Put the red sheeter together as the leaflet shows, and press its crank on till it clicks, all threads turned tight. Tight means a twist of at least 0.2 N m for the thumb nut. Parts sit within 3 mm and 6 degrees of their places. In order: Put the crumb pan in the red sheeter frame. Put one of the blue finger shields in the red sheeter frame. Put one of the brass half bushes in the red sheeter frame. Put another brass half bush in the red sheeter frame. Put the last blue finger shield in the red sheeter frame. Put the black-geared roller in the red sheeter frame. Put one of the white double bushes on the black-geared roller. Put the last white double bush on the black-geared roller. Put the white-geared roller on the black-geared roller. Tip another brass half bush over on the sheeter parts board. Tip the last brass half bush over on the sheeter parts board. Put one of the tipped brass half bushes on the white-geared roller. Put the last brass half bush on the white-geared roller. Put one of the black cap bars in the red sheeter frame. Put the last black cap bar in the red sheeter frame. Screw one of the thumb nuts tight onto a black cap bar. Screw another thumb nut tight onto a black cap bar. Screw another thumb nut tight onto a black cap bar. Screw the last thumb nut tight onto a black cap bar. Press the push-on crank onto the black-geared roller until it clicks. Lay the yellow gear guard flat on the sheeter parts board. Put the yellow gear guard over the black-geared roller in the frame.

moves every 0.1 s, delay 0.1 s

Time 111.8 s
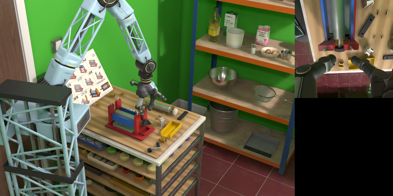C530 R495791718502600504564496577033t500469675i530624658m500526677r470624658e448621682

R537509533500529499500t500498501i500502498m500506502r500502498
R534525530500526498500r500501499
R529534526500522498500
R521536520501517498500i500503497
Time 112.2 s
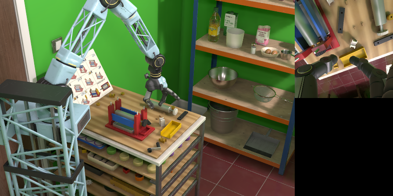C530 R509793731504600502588496547031t500471675i530623659m500526677r470624658e451628695

R515531515501512498500
R508519508501507499500
hold
hold
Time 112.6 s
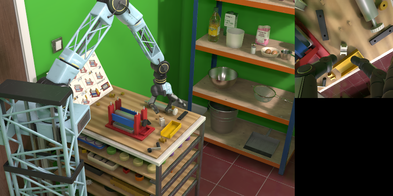C530 R516805737505600502595495530034t500470676i530622660m500528678r470624657e457639705

Ri500504496
R500500499
hold
R501500499
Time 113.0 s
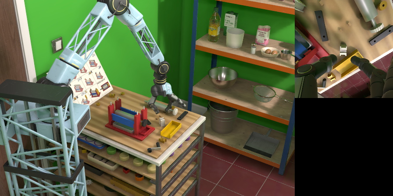C530 R516805738505600502595494530034t500470676i530622660m500528678r470624657e457639705

R501500499
hold
hold
hold
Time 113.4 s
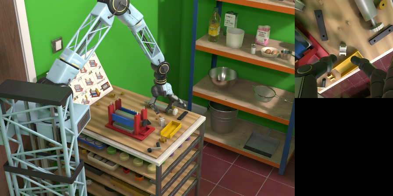C530 R516805737505600502595494530034t500470676i530622660m500528678r470624657e457639705

R500508500
R500516500
R500522500
R501522501
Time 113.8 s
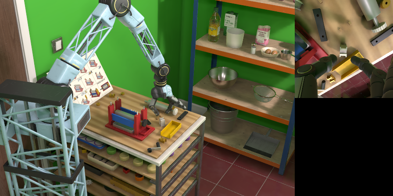C530 R516809737505600502595494530034t500470676i530622660m500528678r470624657e459641706

R499522500
R500519500
R499516500
R500512500
